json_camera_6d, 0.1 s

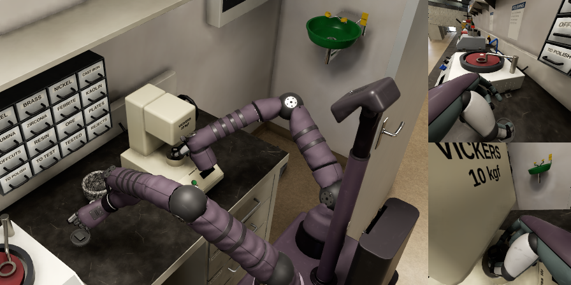R -150 33 1973, -72 22 66, 47 -55 69, 15, tips 15 20 139, 15 62 141, 7 38 66, -9 36 58, -23 35 52. L -461 251 1699, -51 27 82, 68 -45 57, 31, tips 15 -9 140, 15 -74 140, 7 -35 80, -9 -32 70, -22 -31 62. Camera 1445, 3 -77 -64
{"right": {"position": [-0.150, 0.033, 1.973], "rotation": [-0.515, -0.806, -0.291, 0.471, -0.550, 0.690], "gripper": 0.015, "thumb": [0.015, 0.020, 0.139], "index": [0.015, 0.062, 0.141], "middle": [0.007, 0.038, 0.066], "ring": [-0.009, 0.036, 0.058], "little": [-0.023, 0.035, 0.052]}, "left": {"position": [-0.461, 0.251, 1.699], "rotation": [-0.523, -0.851, -0.045, 0.683, -0.451, 0.574], "gripper": 0.031, "thumb": [0.015, -0.009, 0.140], "index": [0.015, -0.074, 0.140], "middle": [0.007, -0.035, 0.080], "ring": [-0.009, -0.032, 0.070], "little": [-0.022, -0.031, 0.062]}}

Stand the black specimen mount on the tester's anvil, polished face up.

{"right": {"position": [-0.150, 0.034, 1.973], "rotation": [-0.516, -0.806, -0.291, 0.470, -0.550, 0.690], "gripper": 0.018, "thumb": [0.015, 0.017, 0.139], "index": [0.015, 0.065, 0.141], "middle": [0.007, 0.038, 0.066], "ring": [-0.009, 0.036, 0.057], "little": [-0.023, 0.035, 0.052]}, "left": {"position": [-0.461, 0.251, 1.699], "rotation": [-0.524, -0.851, -0.045, 0.684, -0.451, 0.574], "gripper": 0.031, "thumb": [0.015, -0.009, 0.140], "index": [0.015, -0.075, 0.140], "middle": [0.007, -0.035, 0.079], "ring": [-0.009, -0.032, 0.070], "little": [-0.022, -0.031, 0.062]}}
